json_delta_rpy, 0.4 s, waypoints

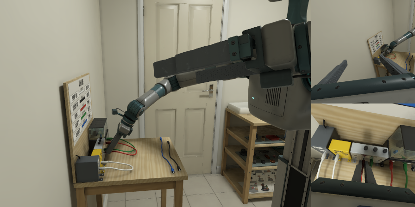R 722 -329 906, 55 -1 -84, -1 -100 0, 11. L 513 299 1349, 69 -68 -23, -72 -68 -16, 128. Base. Camera 613 656 1380, -13 -96 -23, -99 13 0

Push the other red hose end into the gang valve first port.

{"right": {"position": {"x": 26.3, "y": 0.6, "z": 0.0}, "rotation": {"roll": -0.1, "pitch": -1.9, "yaw": 0.0}, "grip": 0.00}, "left": {"position": {"x": -2.0, "y": 0.3, "z": 0.0}, "rotation": {"roll": 0.0, "pitch": -0.1, "yaw": 0.0}}, "base": {"forward": -0.8, "left": 0.0, "turn_left": -0.1}}
